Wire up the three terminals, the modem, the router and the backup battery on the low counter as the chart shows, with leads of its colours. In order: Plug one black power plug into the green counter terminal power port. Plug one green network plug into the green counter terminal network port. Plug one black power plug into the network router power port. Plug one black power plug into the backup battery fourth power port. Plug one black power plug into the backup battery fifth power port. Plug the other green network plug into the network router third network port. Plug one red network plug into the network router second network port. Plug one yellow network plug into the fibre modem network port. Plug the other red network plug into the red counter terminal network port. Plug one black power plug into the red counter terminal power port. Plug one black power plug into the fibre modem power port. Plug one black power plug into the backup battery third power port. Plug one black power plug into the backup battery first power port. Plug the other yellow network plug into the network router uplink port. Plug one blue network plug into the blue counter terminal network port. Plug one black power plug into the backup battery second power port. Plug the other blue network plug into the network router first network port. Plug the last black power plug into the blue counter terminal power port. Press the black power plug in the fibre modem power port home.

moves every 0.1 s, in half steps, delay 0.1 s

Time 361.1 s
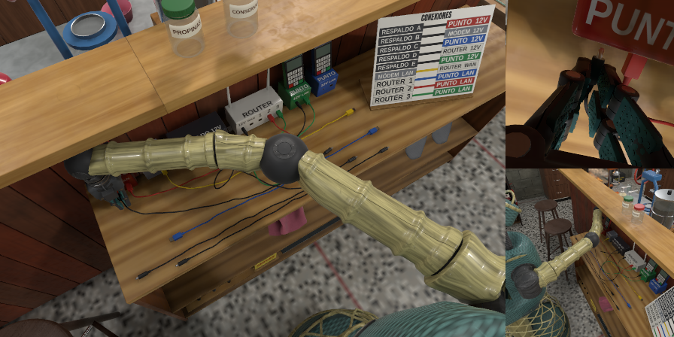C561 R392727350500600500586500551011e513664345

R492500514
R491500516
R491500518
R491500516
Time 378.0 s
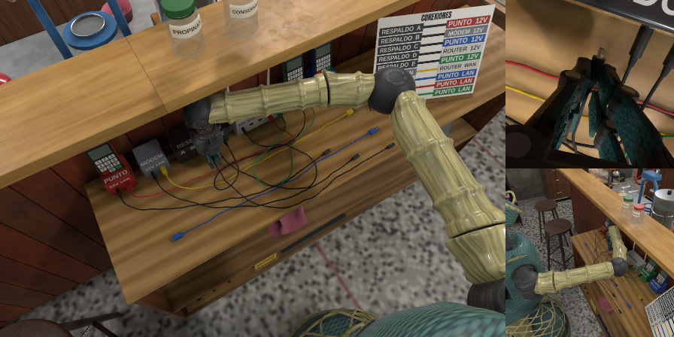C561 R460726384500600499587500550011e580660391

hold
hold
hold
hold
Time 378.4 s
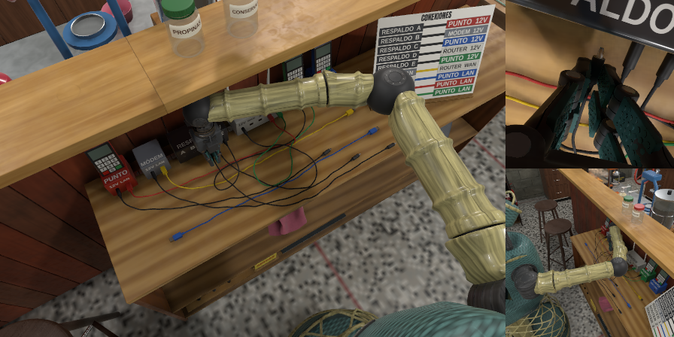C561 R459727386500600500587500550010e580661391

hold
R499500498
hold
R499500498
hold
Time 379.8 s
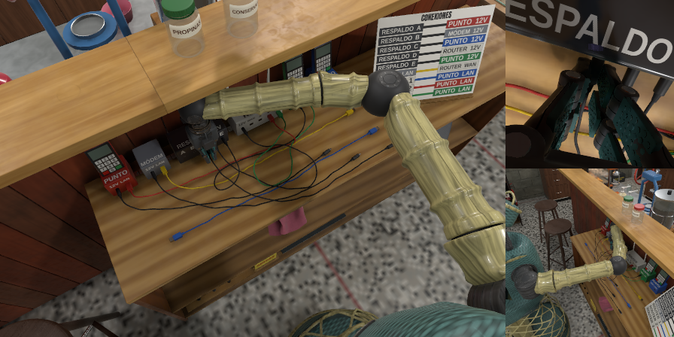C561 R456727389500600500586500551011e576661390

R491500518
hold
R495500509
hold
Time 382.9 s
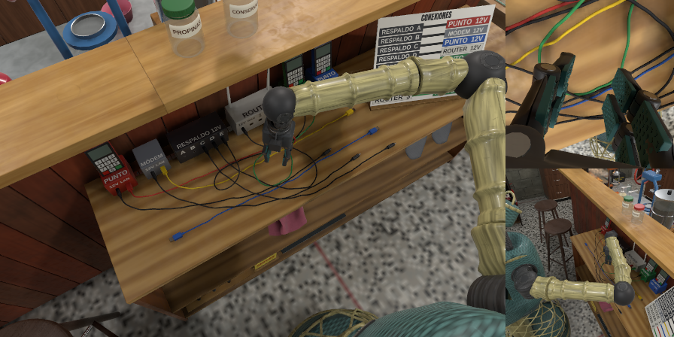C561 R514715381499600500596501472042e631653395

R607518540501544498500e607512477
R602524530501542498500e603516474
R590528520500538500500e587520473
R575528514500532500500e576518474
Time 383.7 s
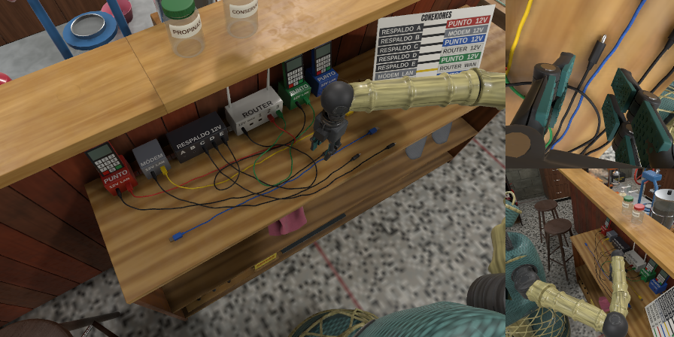C561 R550724391500600500570500429042e669659385

hold
hold
hold
R498512501502508499479
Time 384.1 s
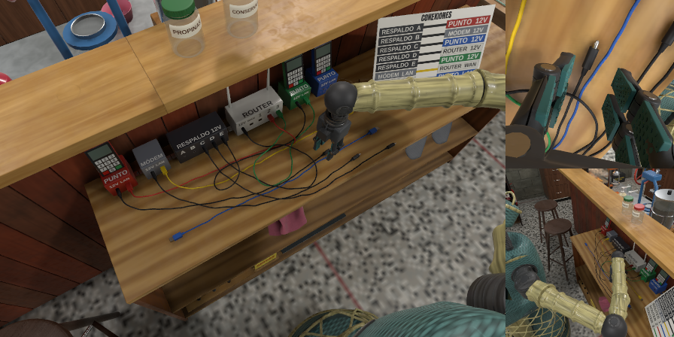C561 R551725392500600499569500427042e671660384

R495524503502514499500
R493532504500514500500
R494534505500512500500
R498528501500508500500
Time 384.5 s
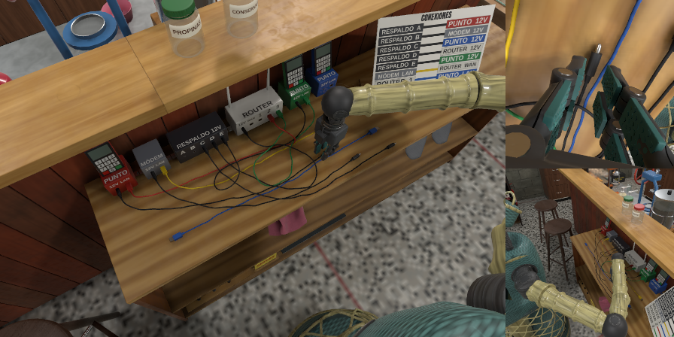C561 R550730392500600500562500421021e670660385

R498520499
R499510498e500508500
Re500508500
hold
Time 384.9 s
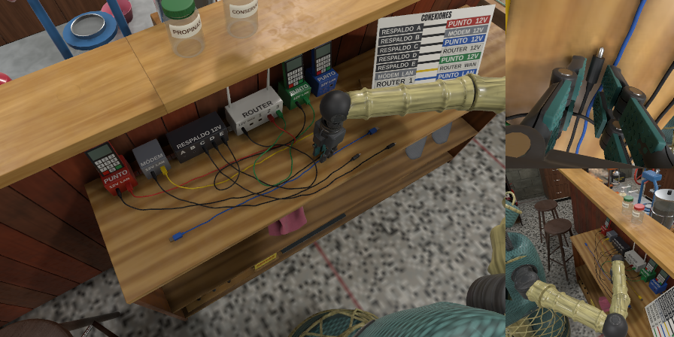C561 R550734393500600500560500420021e669662385

hold
hold
R500502500500500500480
hold
hold
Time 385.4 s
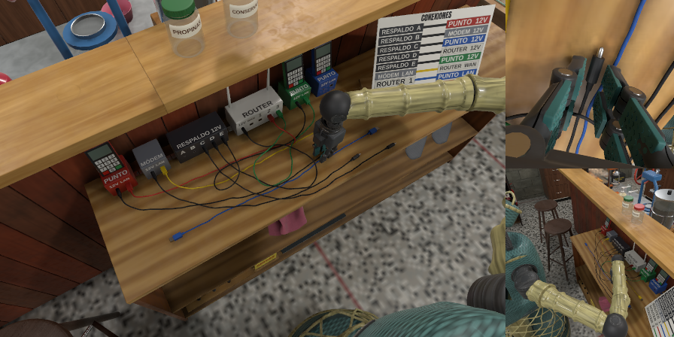C561 R550734393500600500560500420020e669662385

hold
hold
hold
R496484499
R490466497500496500500
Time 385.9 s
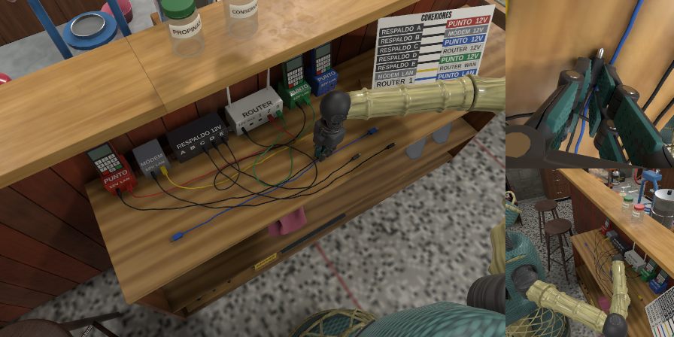C561 R550734392501600500560499420011e669662385

R467452492500488500500
R442446485500480500500e448480520
R416446480500472500500e423478528
R403450474500466500500e408474529
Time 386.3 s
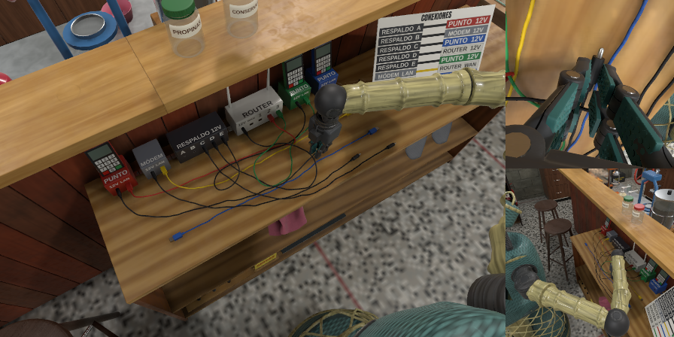C561 R543725391500600500567500425011e663659387

R395458467500462500500e398478529
R391470460500458500500e393482525
R391484454500456500500e390486520
R392492450501454502500e392490514
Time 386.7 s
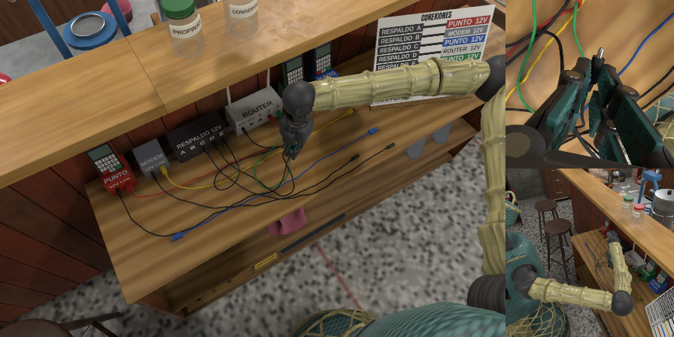C561 R521716384501600500585499447011e640654394

R395498446501454502500e389496509
R395500446499454502500e388500505
R392504450499454502500e384504499
R390506455499454502500e385504494
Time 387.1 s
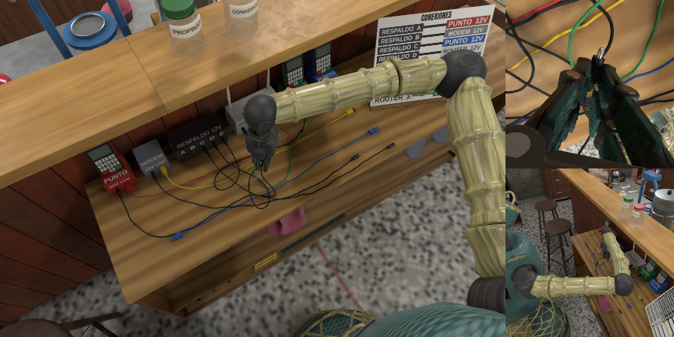C561 R497715372501600500598499480011e615652396

R388512469499450502500e387508488
R387518488499446502500e388518484
R390528507501446502500e399520481
R394532519501450502500e406524479
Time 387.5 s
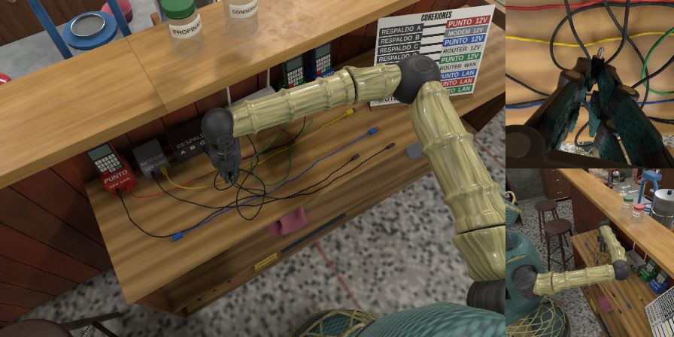C561 R473717365501600499598499519011e589654393

R408532529501460502500e419526478
R423528536501472502500e437516480
R441524537501486502500e451518484
R456516537501494502500e462516487
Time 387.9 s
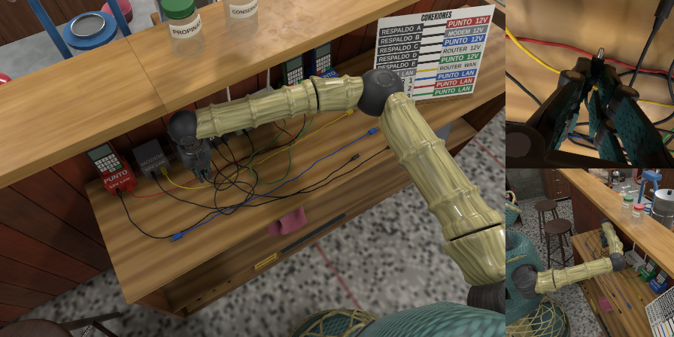C561 R452724370501600499588499548011e570659388

R470514531
R483510522
R494502515
R499500504
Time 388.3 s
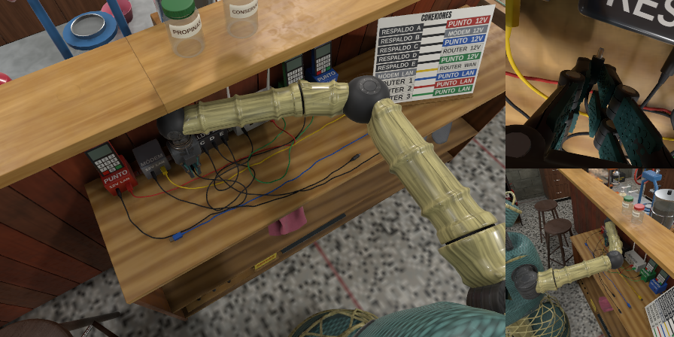C561 R444727376500600499586500551011e564661385

hold
hold
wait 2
R492498506
R486498511
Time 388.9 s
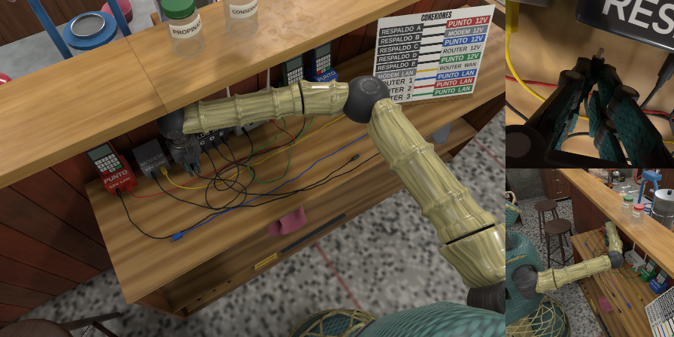C561 R444727377500600500586500550011e564661385

R486498513
R488500513500500500500
R489498516
R492500514e490510497
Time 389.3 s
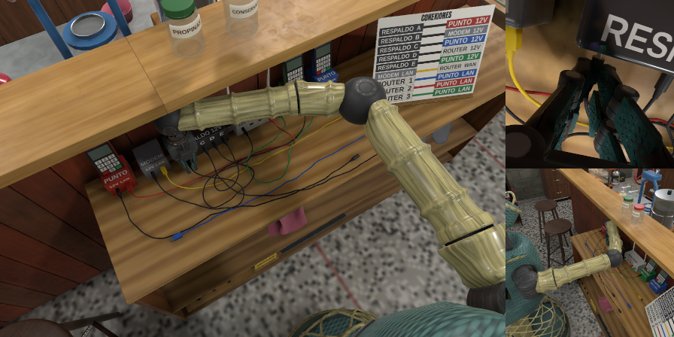C561 R441727380500600499586500550011e561661384

R491502518
R491502518
R491502516
hold
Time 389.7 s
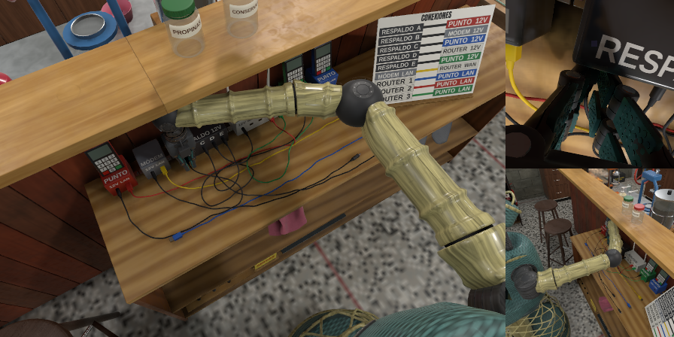C561 R440727382501600498586500550011e560662384

hold
R499502504
R501502498
hold
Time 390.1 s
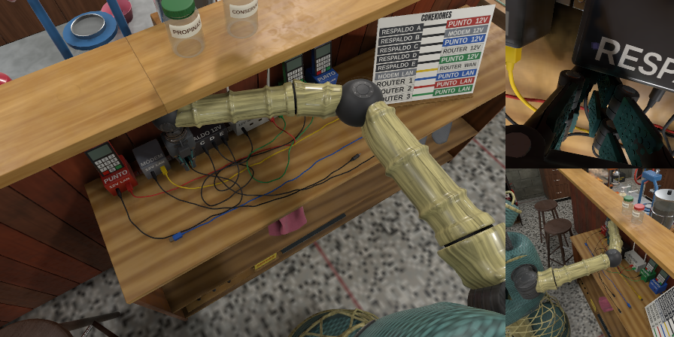C561 R440727382500600499586500550011e560662384

R501500498
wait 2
R501500498498500499510
R500500500498500499509
hold
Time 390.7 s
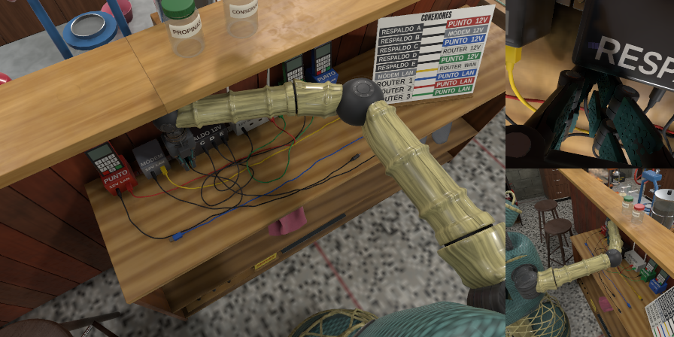C561 R440727382500600499587500550011e560662384

hold
hold
hold
R503490497
R507476492
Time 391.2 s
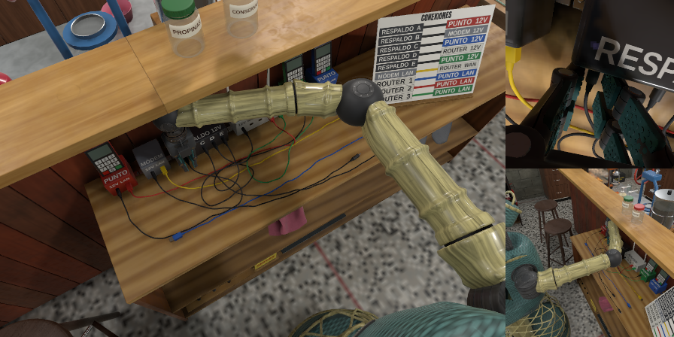C561 R440727382500600499587500550020e560662384

R521472477502504501500e522482509
R546482455502510501500e541490518
R573490442500518500522e567488526
R592486441500524500500e583482528
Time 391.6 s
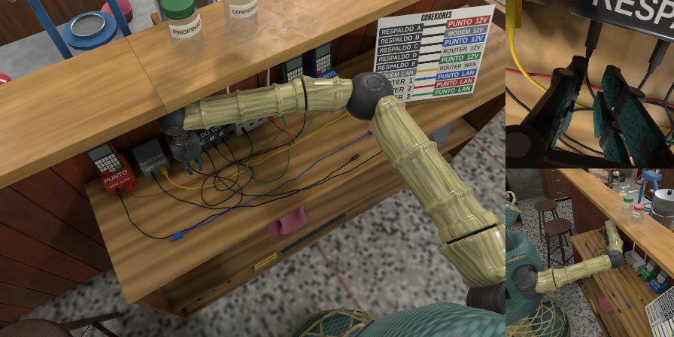C561 R447722375500600500589500545020e566659386

R606480450501528498500e592486529
R613472464499532498500e597484526
R615472484498534499500e606480523
R620478504498534499500e613484518
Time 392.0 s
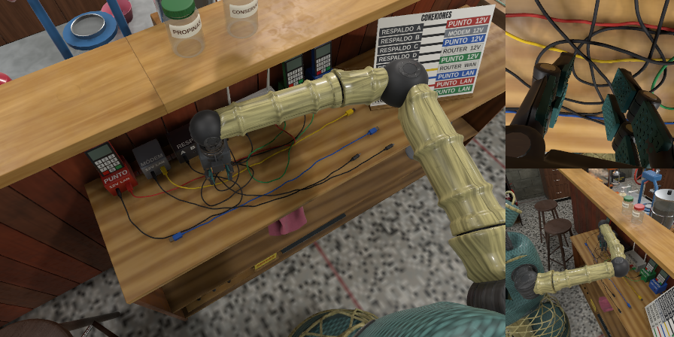C561 R471717366499600501597500525042e585655392

R618486524497534497500e614494515
R612494543497536497500e618498509
R609498557499536498500e620500504
R607498560499534498500e615506498
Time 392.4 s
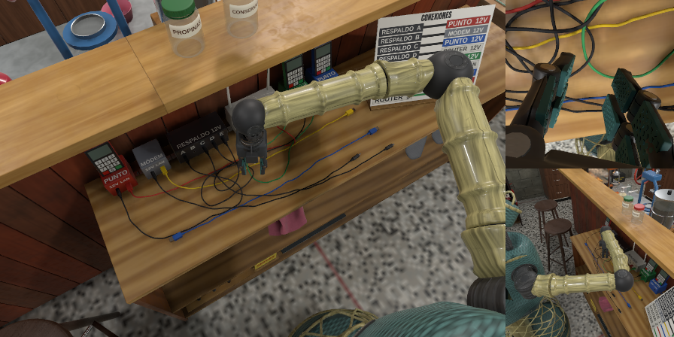C561 R496715373499600501600501498042e611653396

R607498562498532499500e617508492
R607500562501534498500e614506487
R607500560501534498500e609504482
R606500558499534498500e607504477
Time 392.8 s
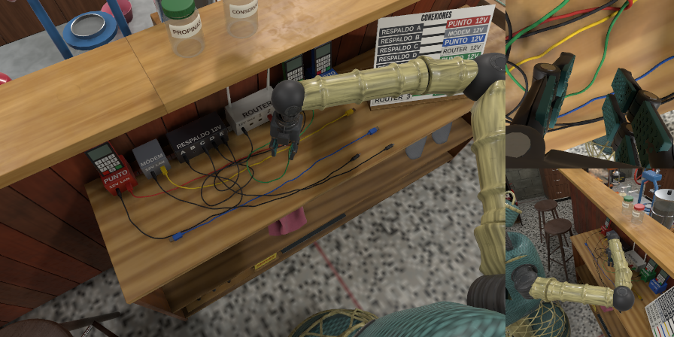C561 R519715386499600500596501473042e637654394

R605500560499534498500e602510473
R605500560501532498500e601510469
R605500562501532498500e597512466
R603500561501534498500e587514465
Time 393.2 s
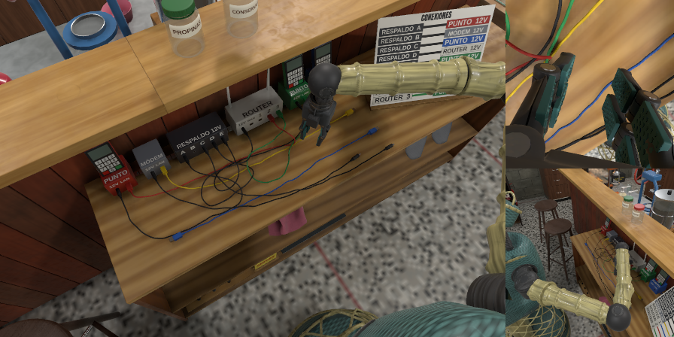C561 R543715400500600500587500450042e660656388

R597506568501534498500
R588516578501534498500
R574524582502532499500
R560530580502528499500e532516484
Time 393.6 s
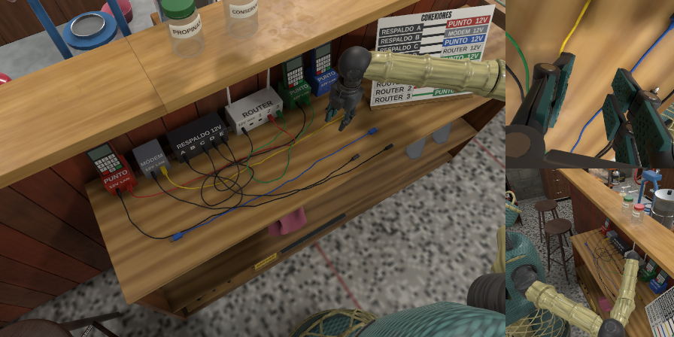C561 R563717416500600500571500429042e677658381

R546528570500524500500e515516492
R537524559500520500500e507510496
R527516543502516499500e505506497
R517510528502510499500e502500499
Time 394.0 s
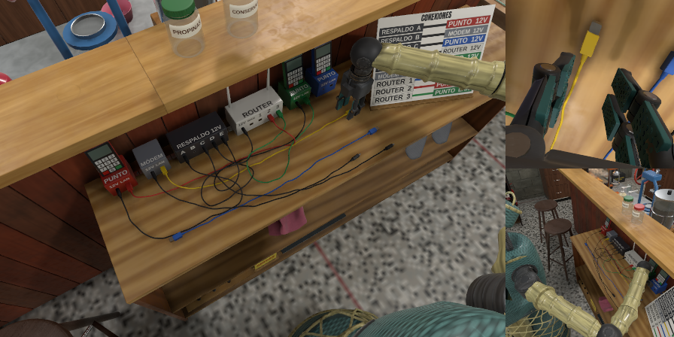C561 R574723431500600499557500418042e682661379

R508508515502506499500e500502500
R502502507e500502500
hold
hold
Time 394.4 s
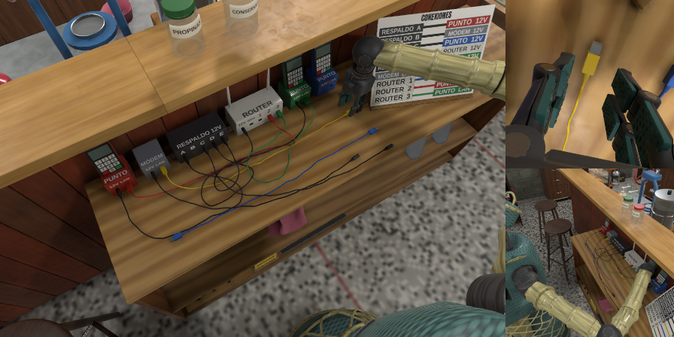C561 R575725434500600500554500416042e682662378

hold
hold
R496512499500502500481
R494524500
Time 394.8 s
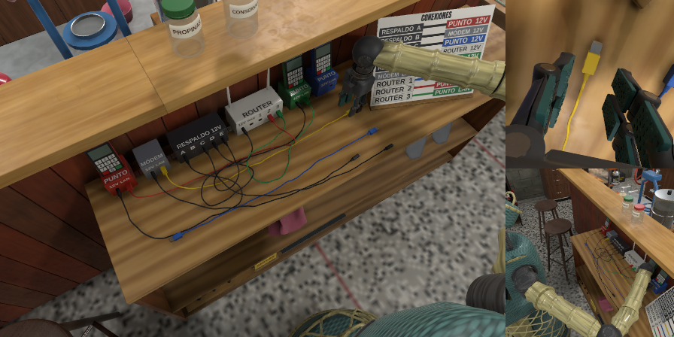C561 R575725434500600500554500416042e682662378

R494534500500504500500
R494536498
R497528497
R497518497
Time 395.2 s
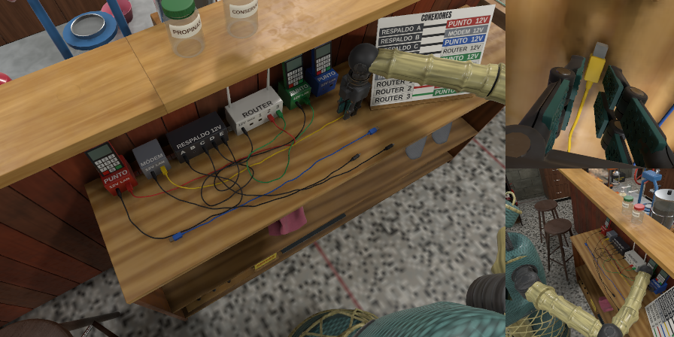C561 R574732434500600500552500414023e681663379

R499508498
R500502500
hold
R498498499500500500477
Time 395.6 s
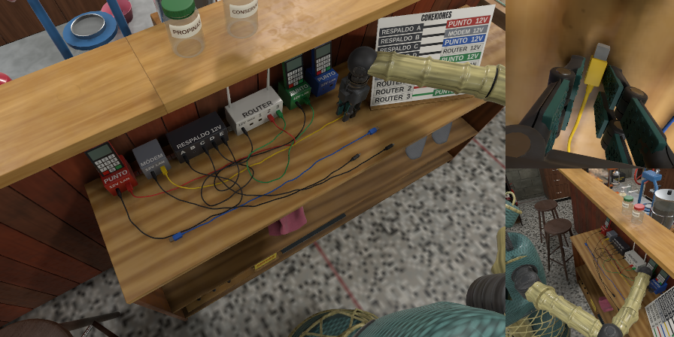C561 R574734434500600500552500414023e681663379

hold
hold
hold
hold
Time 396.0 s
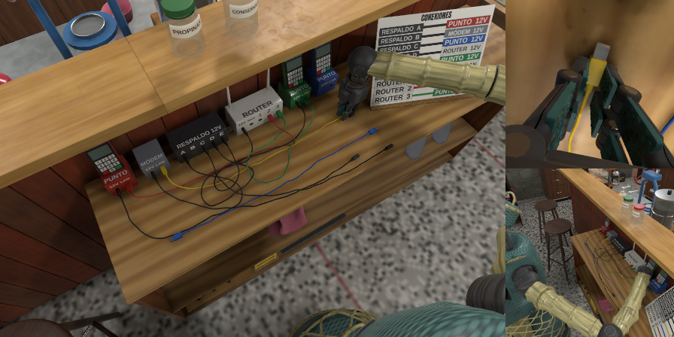C561 R574734434500600500552500414014e680663379

hold
R499480496
R495462490500496500500
R480450467500482500500e500494500
R463448441500470500500e495494503
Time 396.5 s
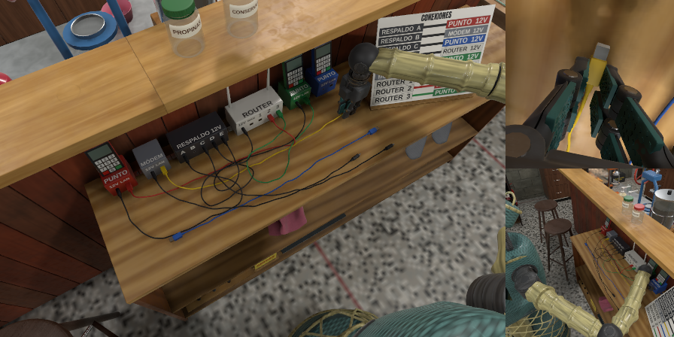C561 R573729433500600500554500416014e681662379

R448448420498458499500e488486507
R437448409498450499500e480482511
R427458408498444499500e461484520
R414470415498440499500e444482527
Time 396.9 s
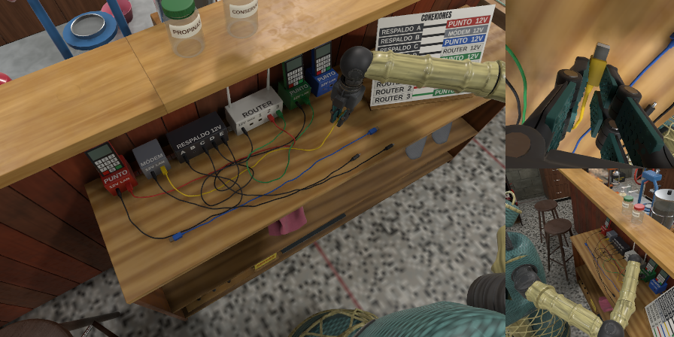C561 R561718415500600501579501439014e678660380

R403484426498438499500e425486535
R393496438498438499500e410492538
R388508457499436502500e400496537
R386514477499432502500e394494534
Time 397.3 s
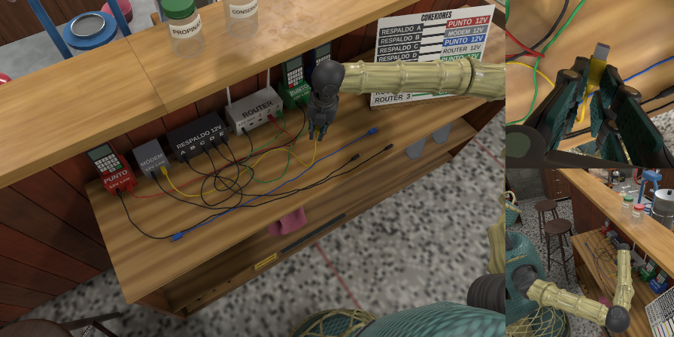C561 R540715399501600500598499482014e662657388

R388524497499430502500e394502529
R390530512499432502500e393512525
R399532525499442502500e401514519
R411530533501456502500e409512513
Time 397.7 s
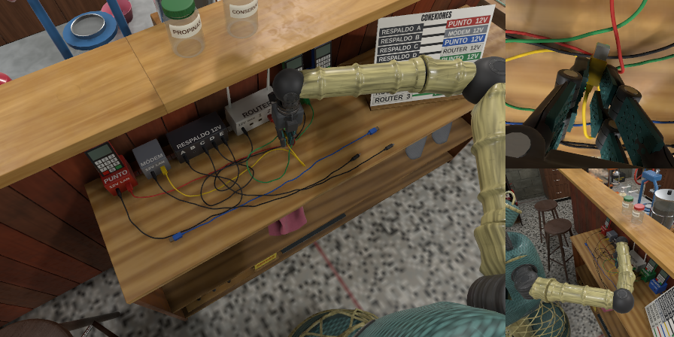C561 R515720399501600499594500533014e638657394

R429528536501472502500e427510508
R446522534502486501500e444512505
R464516529
R477512520
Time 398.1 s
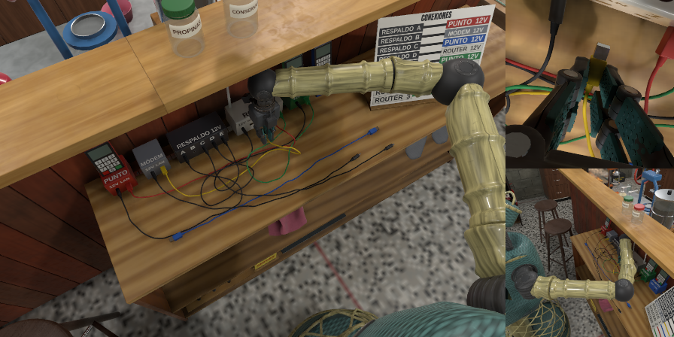C561 R501726406501600499586500550014e621660396

R490506512
R497500503501500502500
R500498500
hold
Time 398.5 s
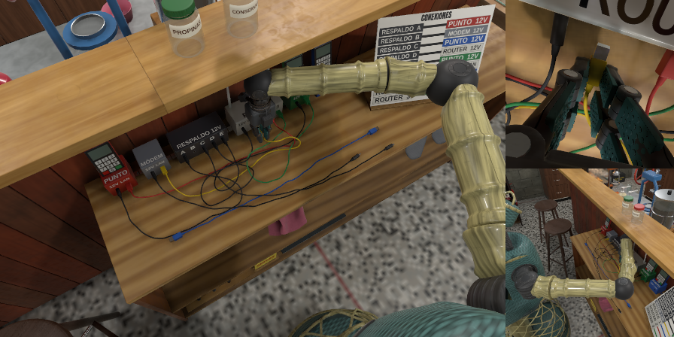C561 R499727408500600500586500550014e618660396

hold
hold
hold
hold
